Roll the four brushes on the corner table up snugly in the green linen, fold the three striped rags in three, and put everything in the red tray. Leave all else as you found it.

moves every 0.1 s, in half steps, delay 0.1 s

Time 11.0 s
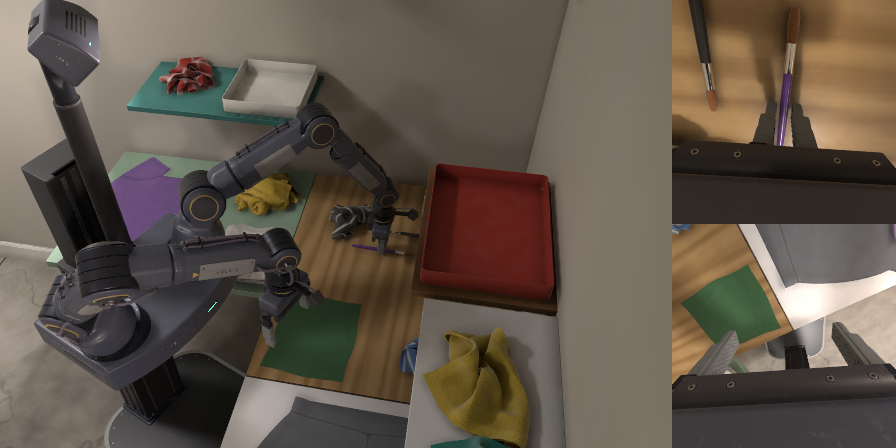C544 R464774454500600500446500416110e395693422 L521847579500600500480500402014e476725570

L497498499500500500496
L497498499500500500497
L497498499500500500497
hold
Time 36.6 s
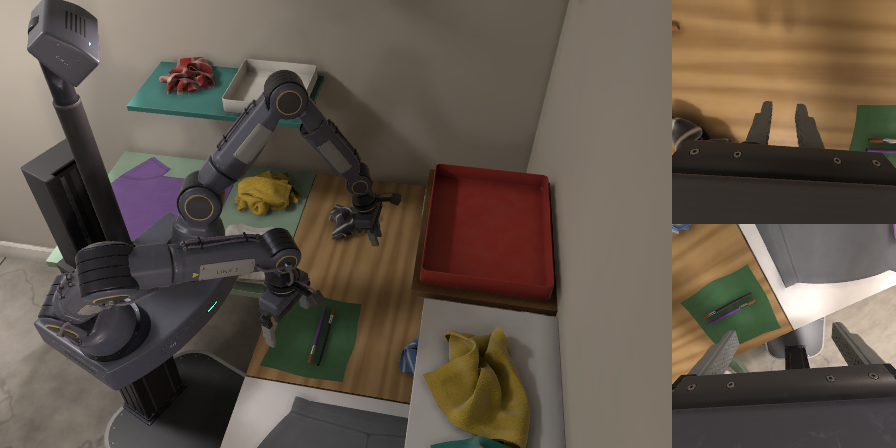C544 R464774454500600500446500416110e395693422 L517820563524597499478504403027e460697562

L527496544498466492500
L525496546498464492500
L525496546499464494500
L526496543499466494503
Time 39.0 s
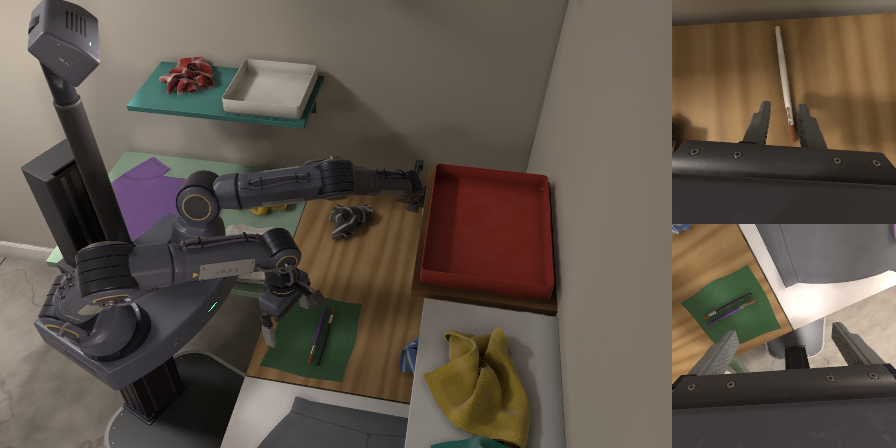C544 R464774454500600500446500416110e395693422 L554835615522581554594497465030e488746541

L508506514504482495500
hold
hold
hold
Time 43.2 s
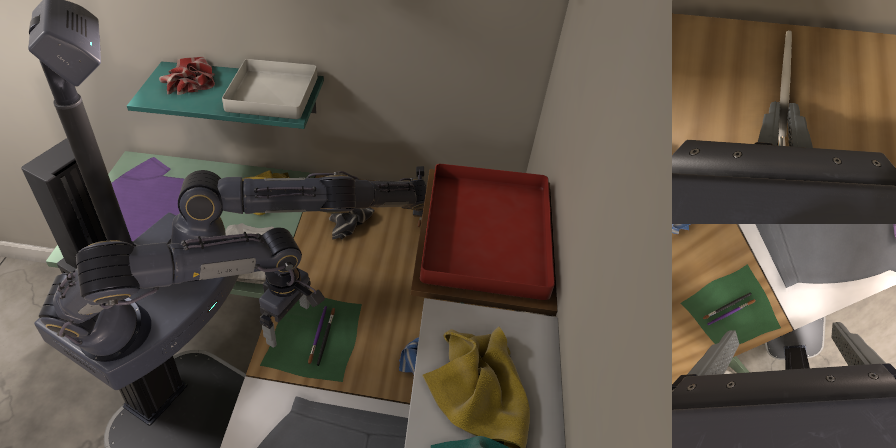C544 R464774454500600500446500416110e395693422 L556843622520579558596494474009e488760546

L471446459500514500500
L472456458500514500500
L473470460499520503500
L474480462499528503500
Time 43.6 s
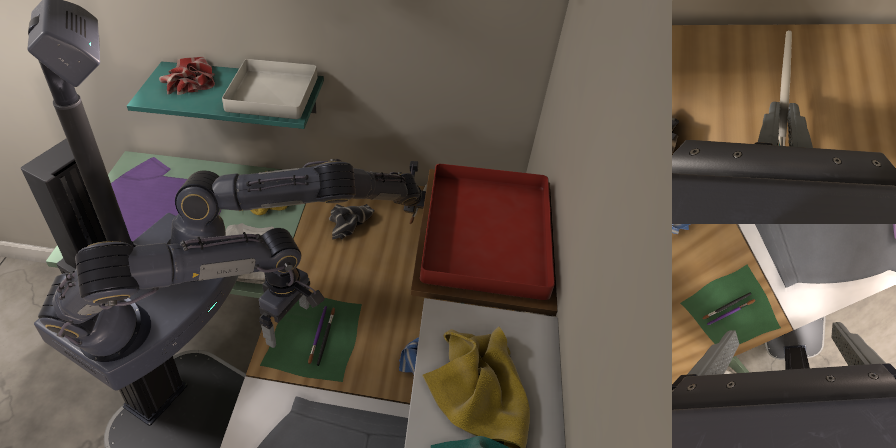C544 R464774454500600500446500416110e395693422 L551832613527578556593494464009e487741536

L473486463501532502500
L473486460501532502500
L473486460501532502500
L475486459499534503500
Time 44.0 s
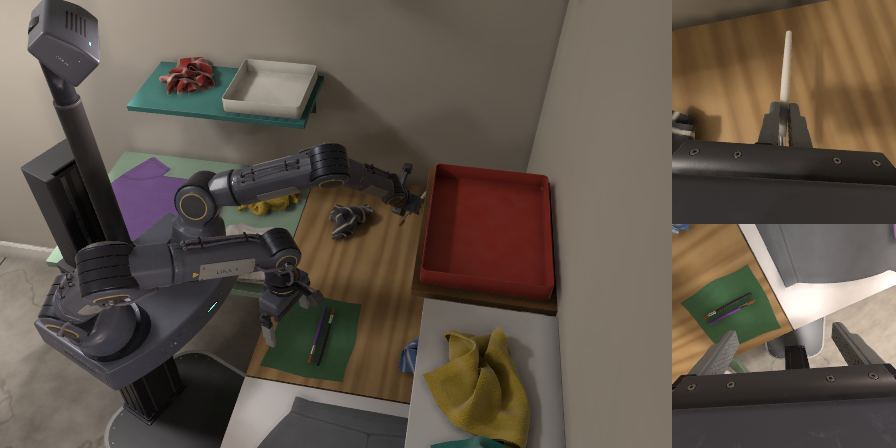C544 R464774454500600500446500416110e395693422 L545829605537579549583496444009e484728537

L474488462499534503500
L473490460501532502500
L473490460501532502500
L474490457499532503500
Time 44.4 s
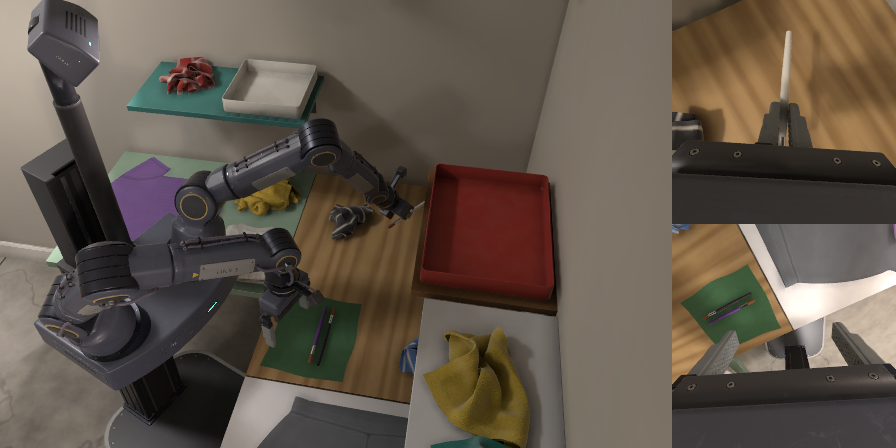C544 R464774454500600500446500416110e395693422 L540827596547579539567497426009e478717543

L473490460499532503500
L473492460499534503500
L475492459501534502500
L474492457501532502500
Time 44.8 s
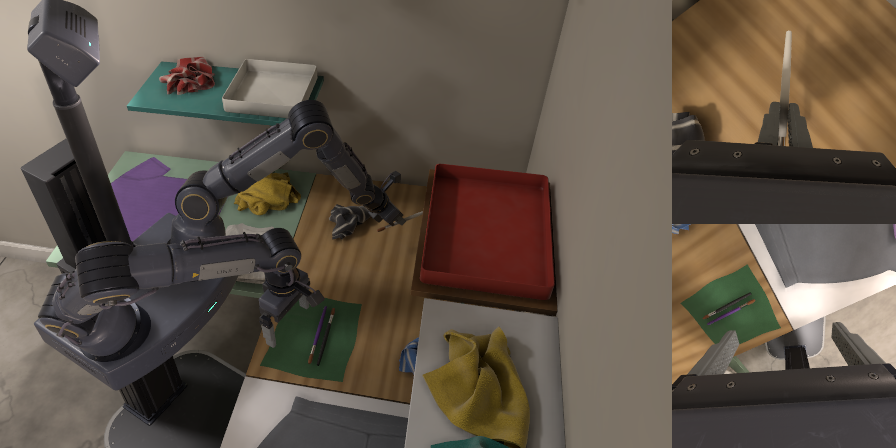C544 R464774454500600500446500416110e395693422 L535826587553580527547499412009e473709551

L474494457499532503500
L473494460499534503500
L473496460501534502500
L471496457500534500500
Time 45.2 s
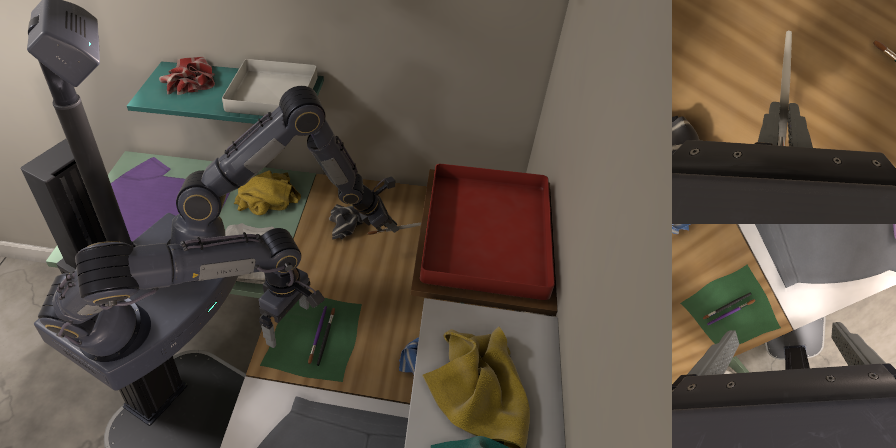C544 R464774454500600500446500416110e395693422 L530825579557581514524500403009e468705558

L473496456498532501500
L472496458499532503500
L473498460501532502500
L472498458500532500500
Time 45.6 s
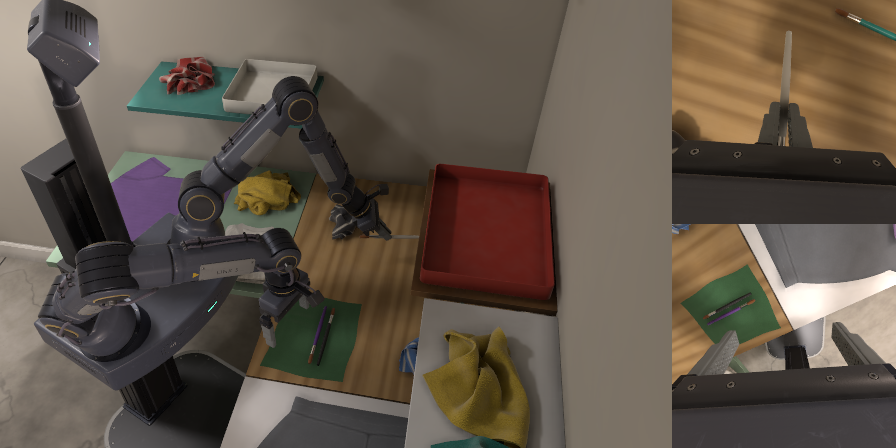C544 R464774454500600500446500416110e395693422 L525824570558582500500500400009e464703565

L472500458500534500500
L473500460500534500500
L472500458497532499500e492502521
L471500457497532499500e493502519
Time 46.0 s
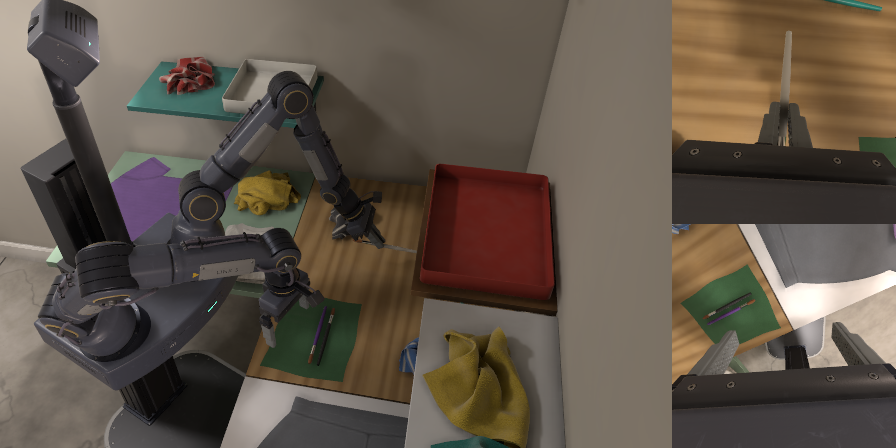C544 R464774454500600500446500416110e395693422 L520824561556582486475501403009e461702570

L472502458500532500500
L473502460500532500500
L472502458500534500500
L471502459500532500500
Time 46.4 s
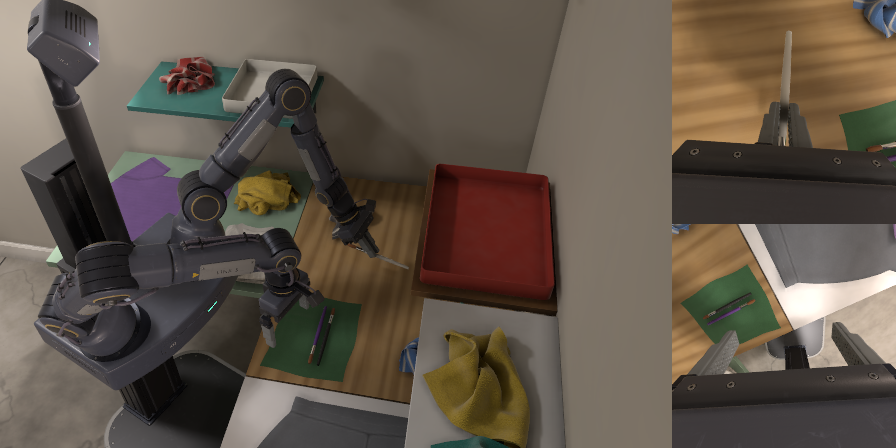C544 R464774454500600500446500416110e395693422 L514825552551582473453500412009e459703574

L470504458499532498500
L471504457499534498500
L471504457500534500500
L473504456500532500500
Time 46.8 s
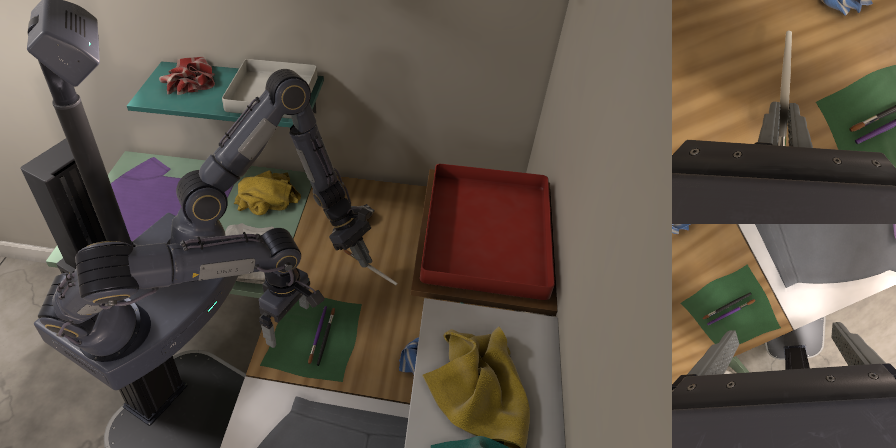C544 R464774454500600500446500416110e395693422 L509826543543581461433500426009e460704575

L472504454498532501500
L471504457498534501500
L471506457499534498500
L471508457499532498500
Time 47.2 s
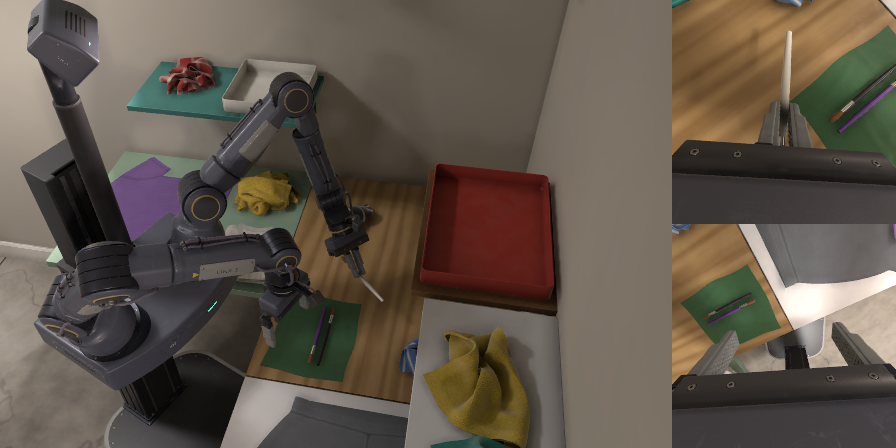C544 R464774454500600500446500416110e395693422 L503827534532581451417500444009e462705573

L472506454500532500500
L473506456500532500500
L470510450498534501500
L472514449498534501500
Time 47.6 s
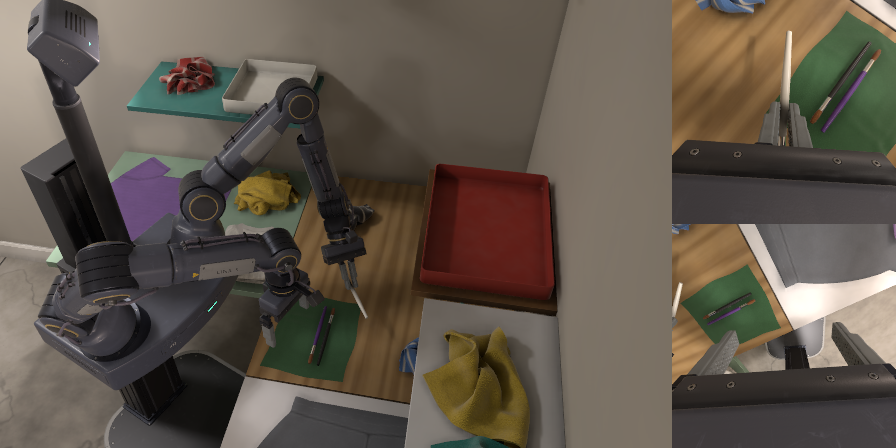C544 R464774454500600500446500416110e395693422 L498829524520581445406500466009e466707569

L471518445498534501500
L471522445497534502500
L469526444497536502500
L471526448498536501500e531532462
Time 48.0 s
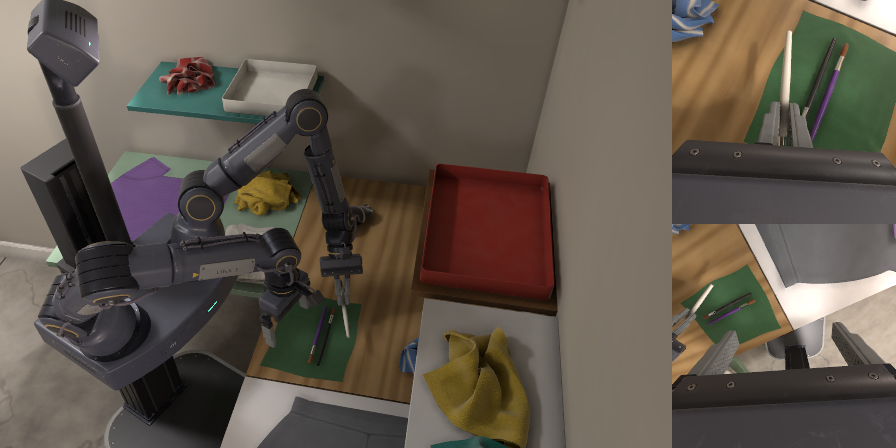C544 R464774454500600500446500416110e395693422 L492833513504580440400498491009e472711562

L473524451499536503500e528530457
L479518461499532503500
L487510478498520501500
hold
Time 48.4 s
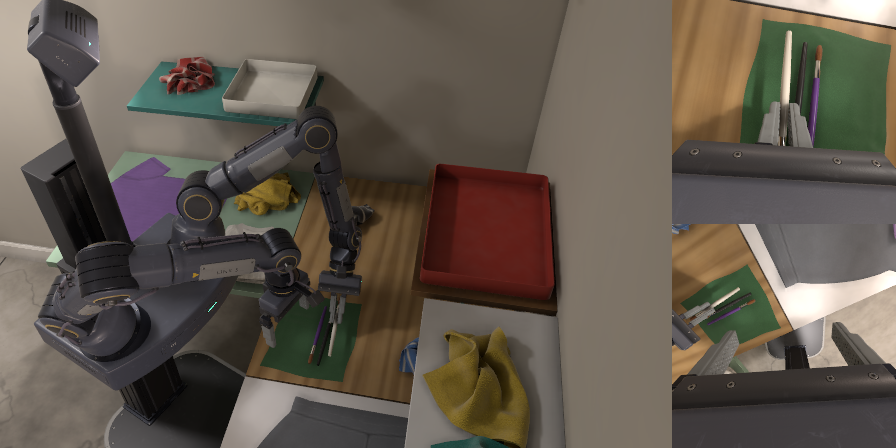C544 R464774454500600500446500416110e395693422 L487839503487579440402496517009e477717553

hold
hold
hold
hold
L499498498
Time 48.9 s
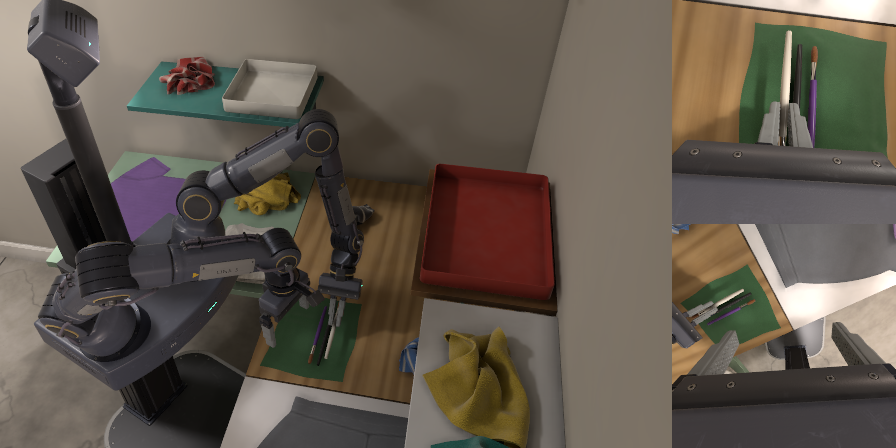C544 R464774454500600500446500416110e395693422 L487839502485579440402497520009e478718553

hold
L499500498
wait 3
L497508499
L497518499
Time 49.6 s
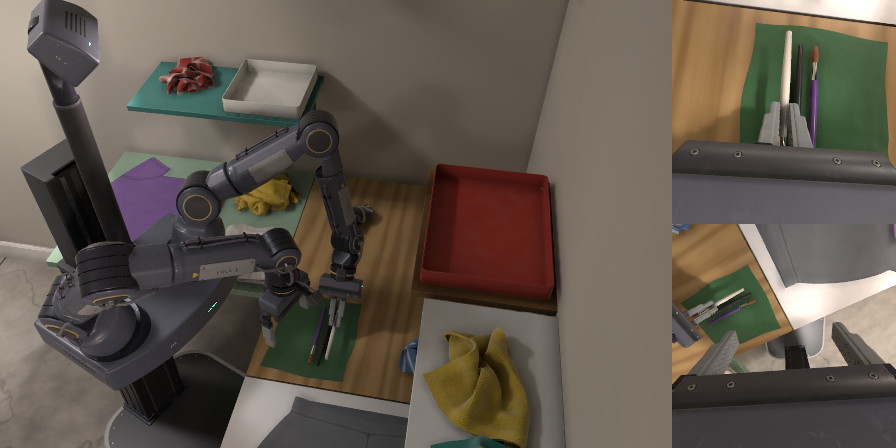C544 R464774454500600500446500416110e395693422 L487839502485579440402497520009e478718553

L499524498
L499524498
L497520499
L496516500
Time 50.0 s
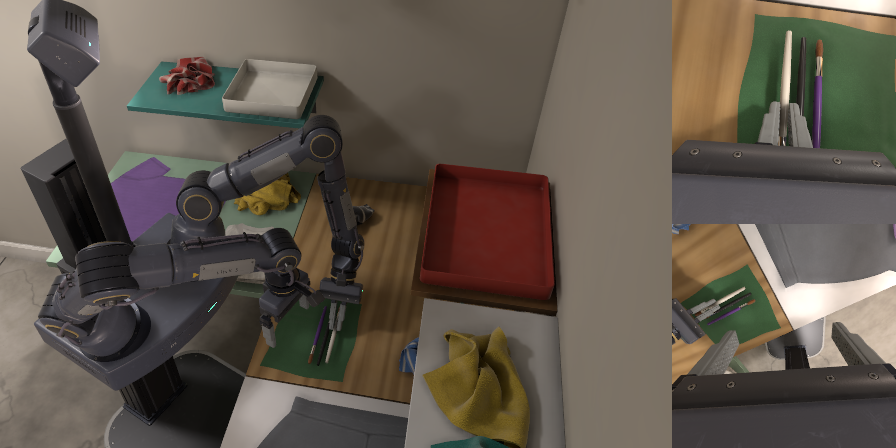C544 R464774454500600500446500416110e395693422 L487844502485579440402497520009e480723553

L496508500
L493502500
L488498500
L485498502
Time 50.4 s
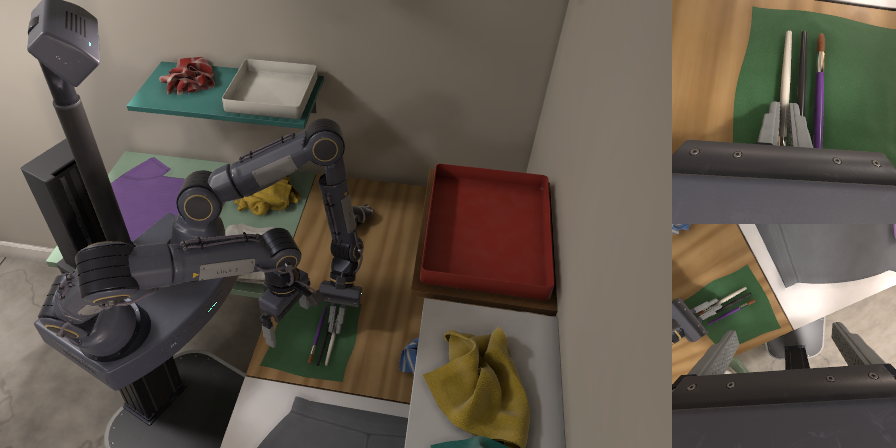C544 R464774454500600500446500416110e395693422 L486847502485579440402497520009e481725553

L485498502
L488498503
hold
hold
